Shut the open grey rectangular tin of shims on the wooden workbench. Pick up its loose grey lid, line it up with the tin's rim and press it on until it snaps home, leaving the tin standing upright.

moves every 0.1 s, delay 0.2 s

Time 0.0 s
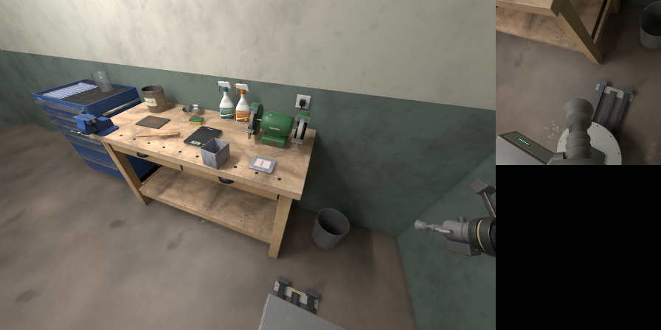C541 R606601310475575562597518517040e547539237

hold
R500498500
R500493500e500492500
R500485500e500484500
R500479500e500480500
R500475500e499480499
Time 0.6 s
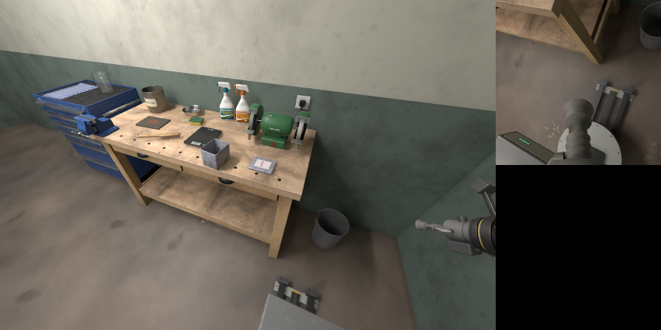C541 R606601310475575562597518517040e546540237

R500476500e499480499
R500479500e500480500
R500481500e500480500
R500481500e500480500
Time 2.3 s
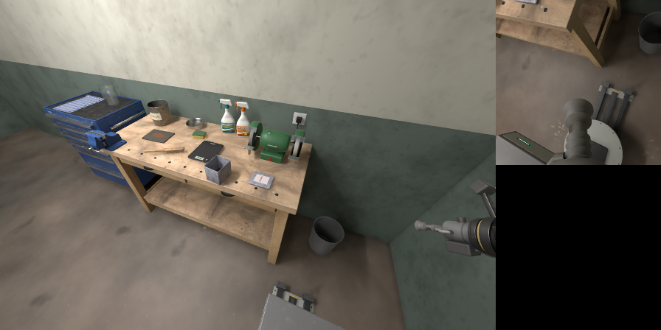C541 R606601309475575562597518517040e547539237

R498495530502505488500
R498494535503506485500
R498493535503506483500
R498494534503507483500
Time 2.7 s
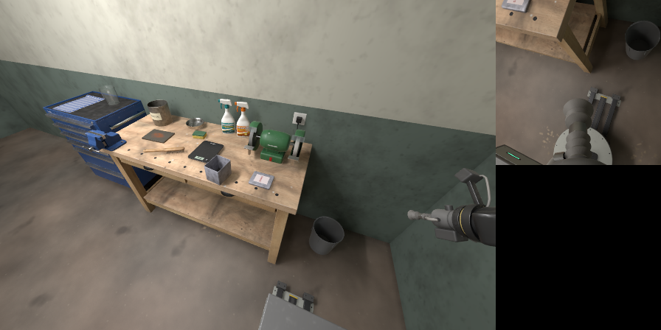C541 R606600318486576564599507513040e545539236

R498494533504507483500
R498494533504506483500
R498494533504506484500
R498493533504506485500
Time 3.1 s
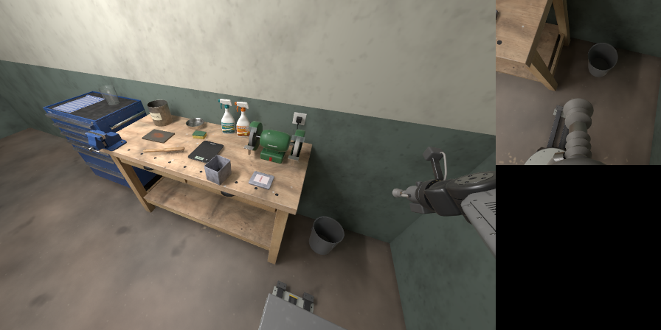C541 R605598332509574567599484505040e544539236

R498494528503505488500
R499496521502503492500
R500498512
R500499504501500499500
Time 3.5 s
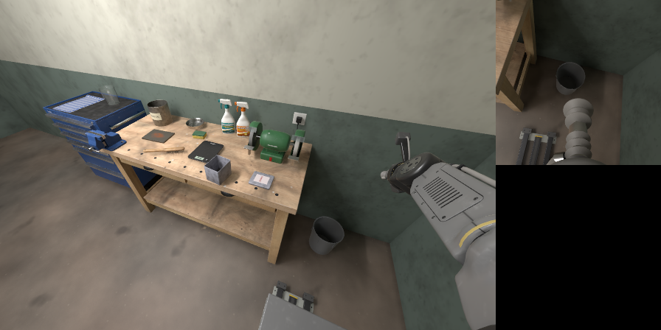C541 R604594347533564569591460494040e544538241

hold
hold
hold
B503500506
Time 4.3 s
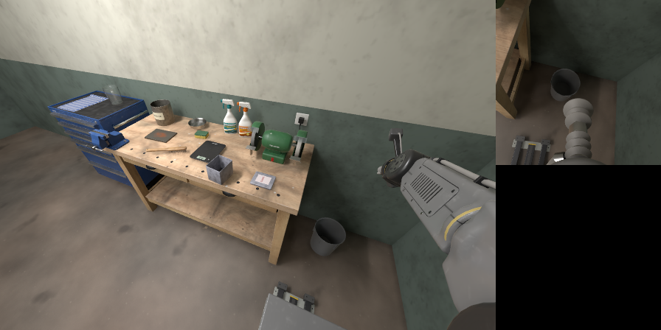C541 R604594351535562570590457493040e544538244

B535497555
B540495562
B543493568
B546491572
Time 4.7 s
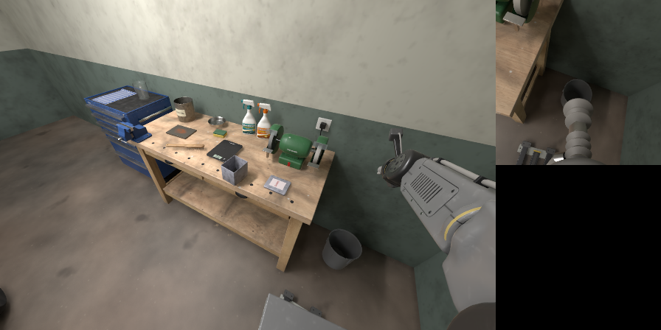C541 R604594351535562570590457493040e545538245

B548488575
B548484577
B546481576
B544479574
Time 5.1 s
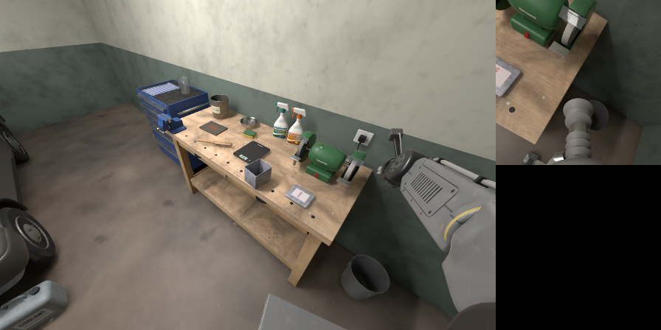C541 R604594350536562570590457493040e544538243

B541478571
B536478566
B531478560
B525480552
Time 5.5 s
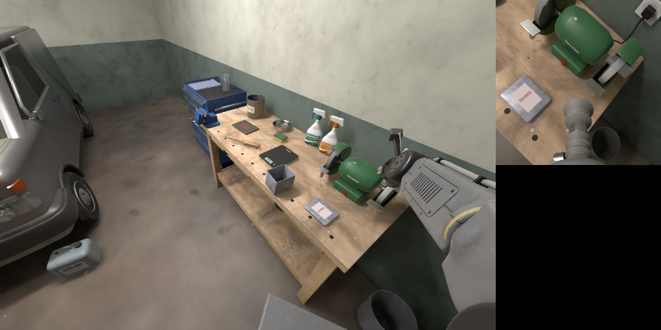C541 R604594350535562570590457493040e544538243

B520483543
B515486533
B510490522
B505495512
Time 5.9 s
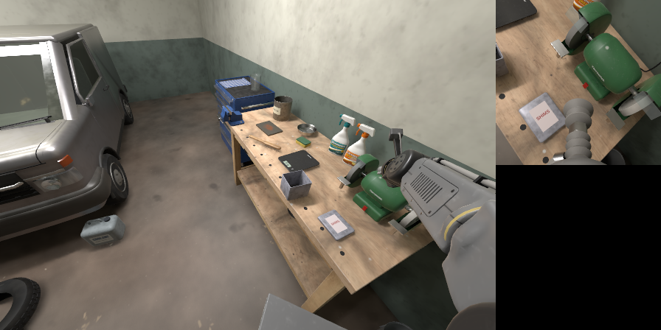C541 R604594350535562570590457493040e544538243

hold
hold
hold
R500500500
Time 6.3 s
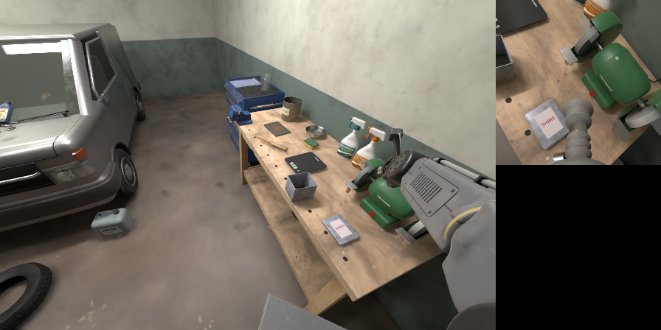C541 R604594350535562570590457493040e544538243

hold
hold
hold
R501511501498500501500
R501524503496500502500
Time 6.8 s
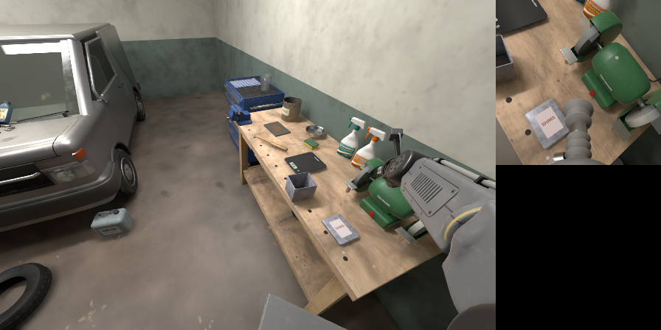C541 R604594350535562570590457493040e544538243

R502537505494500503500
R503546505491500505500
R503550505489500506500
R503550505489500506500
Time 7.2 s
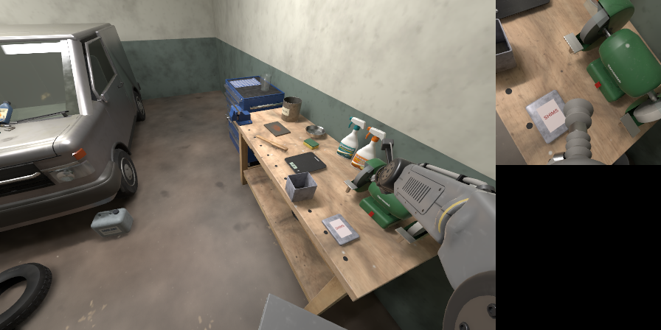C541 R604606352533568565592460496040e548538248

R502550505488500506500
R502551505487500506500
R503551505488500506500
R502550504488500507500e519516537
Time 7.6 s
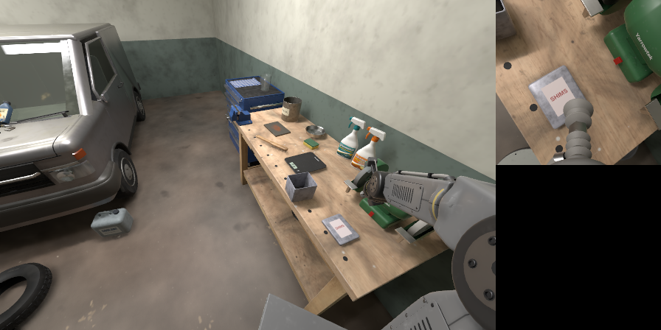C541 R605629354526582551595469502040e562540260

R502550503488500506500e514518540
R501550504488500505500e515521538
R502548503490500505500e515523536
R502544502492500505500e512523532
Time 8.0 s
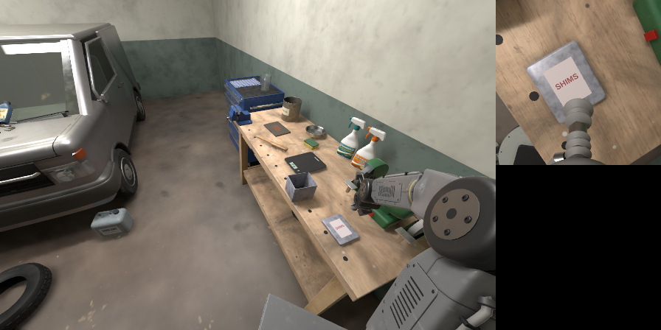C541 R607652356518592535597478507040e572547276

R501534502494500503500
R500524501496500502500
R500511500
hold
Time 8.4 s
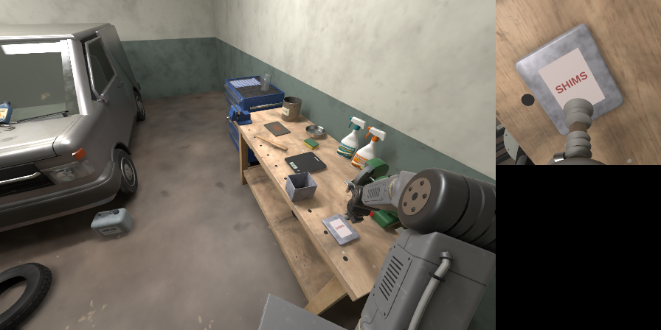C541 R607669357512596524598485510040e577557290

R500500500
hold
R500501500499500500500
R500508500496500502500
R500517500492500504500
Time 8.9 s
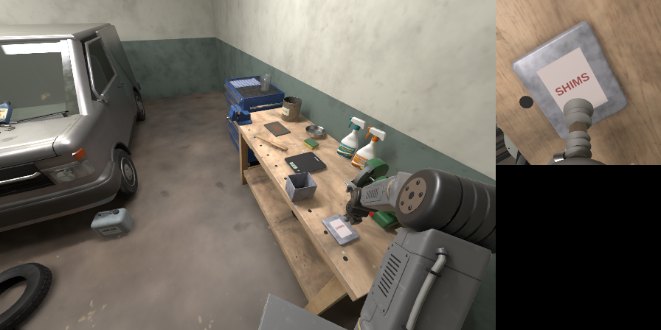C541 R607671357511597523599486510040e578559292

R500524500489500506500
R500526499487500507500
R500524499489500506500
R500521500493500504460
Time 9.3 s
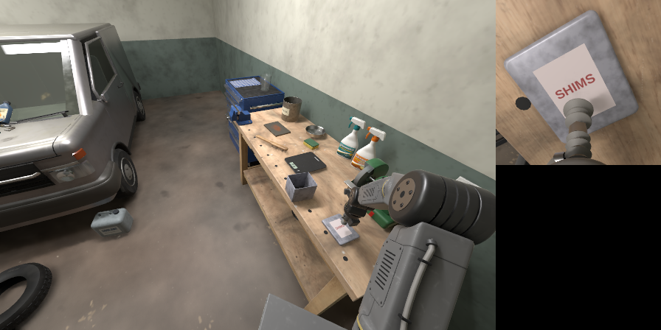C541 R607679357505599509599494511040e581564297

R500516500
R500512500499500500500
R500509500
R500506500
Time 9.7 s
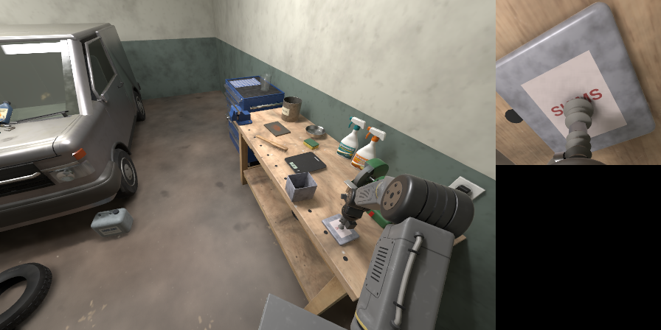C541 R607688357500600500599500511040e584573303

hold
hold
hold
hold
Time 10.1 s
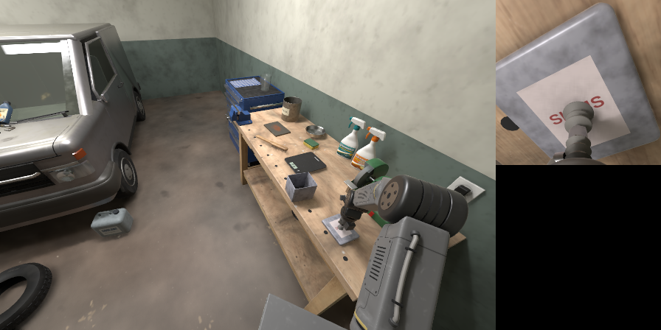C541 R607690357500600500599500511000e585574304

hold
R500493500e502496496
R500483501
R497472505500498500500
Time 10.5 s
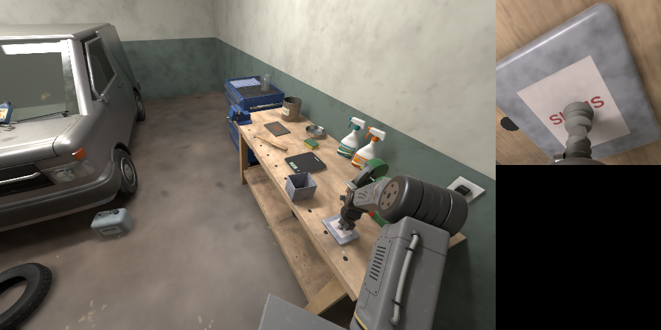C541 R607689357500600500599500511000e585574304

R493464510500494500500
R491463513500488500500
R490467514500484500500
R489471516500482500500
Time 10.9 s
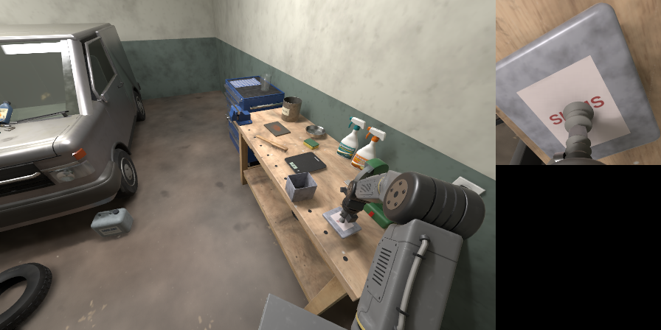C541 R605676360500600500598500518000e583569300

R489475516500482500500
R489478517500482500500
R488481518500482500500e501501501
R487485519500482501500
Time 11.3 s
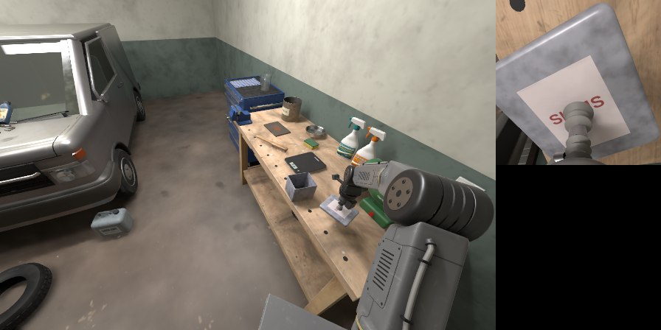C541 R600664367500600500590500544000e580565298

R487488520500482501500
R486491521500482500500
R486494521500482500500
R486496521500482500500
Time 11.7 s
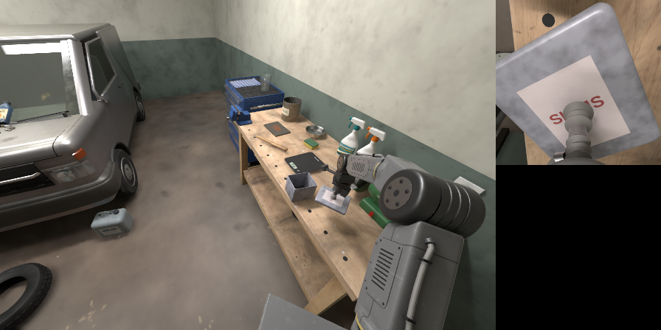C541 R594657375500600500574500568000e579566300

R485498522500482500500
R484499523501482500500
R484500523501482500500
R484500523500482500500
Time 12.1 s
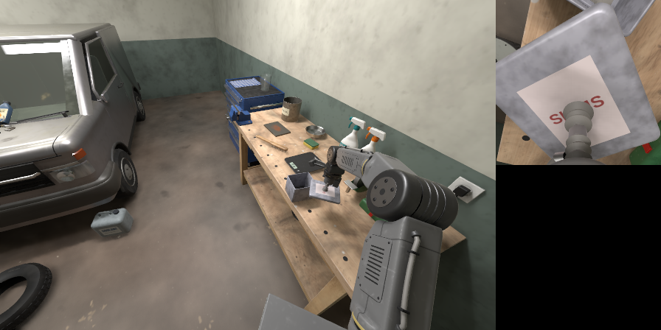C541 R588656385500600500552500585000e578571305

R483500524500482500500
R482501526500482500500
R481501527500482500500
R481504529501484500500
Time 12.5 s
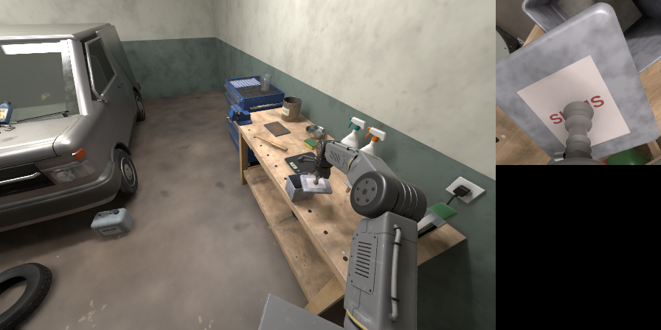C541 R580656396500600500526500597000e576579312

R482508528501486500500
R487512519500492500500
R493513510
R497508504
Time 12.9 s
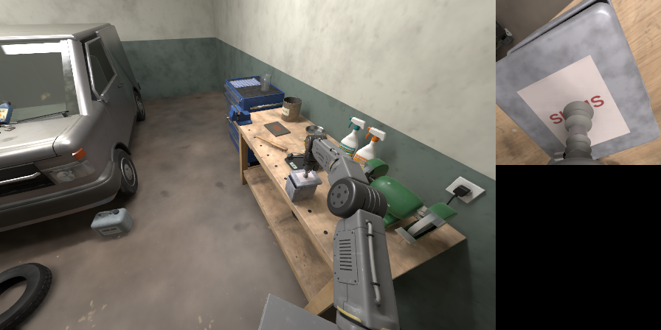C541 R572659407499600500503500600000e570593320

R499503501
hold
hold
R501501499500500499500
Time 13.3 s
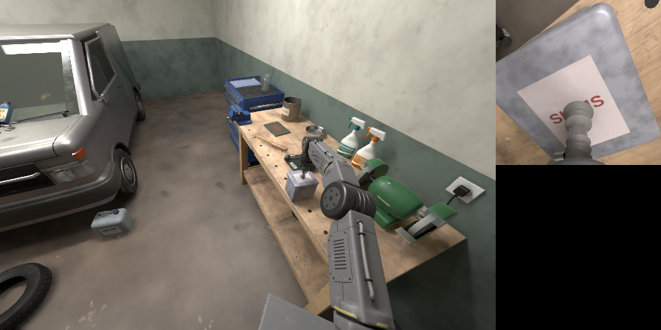C541 R571662409500600500503500600000e567599323

R501503499
R500505499
R500508499
R500507500
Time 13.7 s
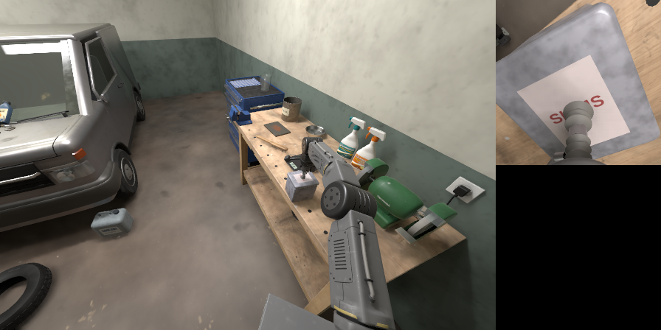C541 R571662409500600500503500600000e567598323

R500506500
R500508500
R500510500
R500514500
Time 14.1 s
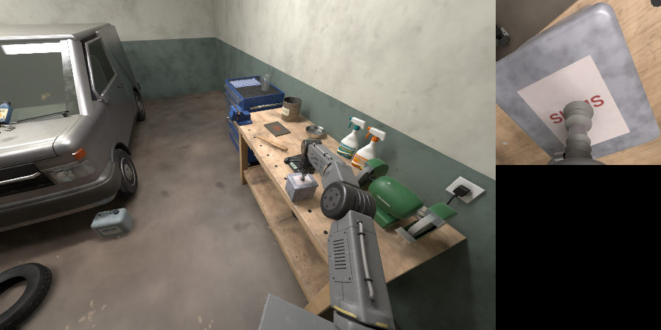C541 R571665409500600500503500600000e568599323

R500518500
R500519500
R500518500
R500518500
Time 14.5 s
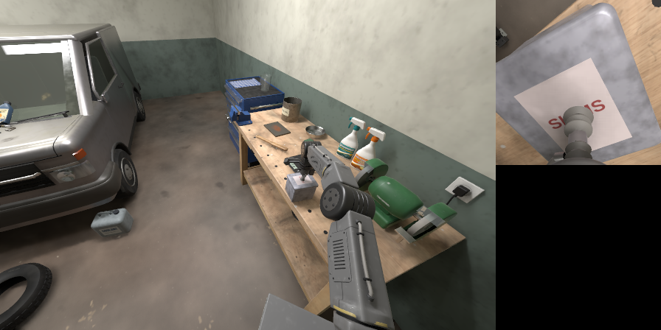C541 R571667409501600501503499600000e568600324

R500516500
R500510500
R500504500
R500498500
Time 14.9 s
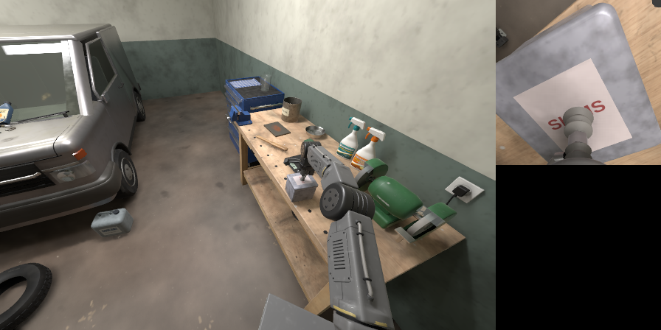C541 R571667410500600501503499600000e568600324

R500493500
R500492500
hold
hold
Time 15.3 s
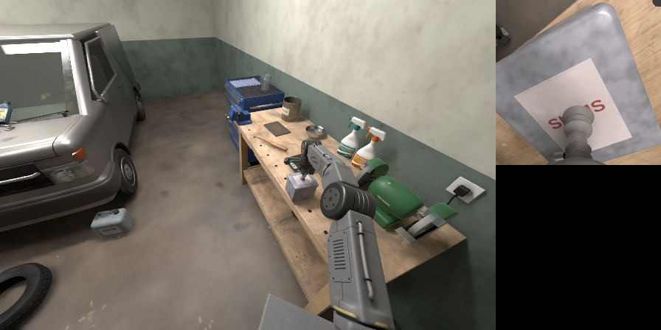C541 R571666409500600500503500600000e567599323

hold
R500502500
R500504500
R500504500
R500503499500500500530
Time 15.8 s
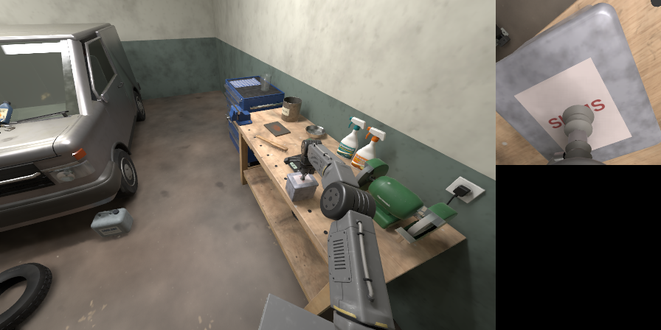C541 R571666409500600500503500600000e567600323

hold
hold
hold
R500503500
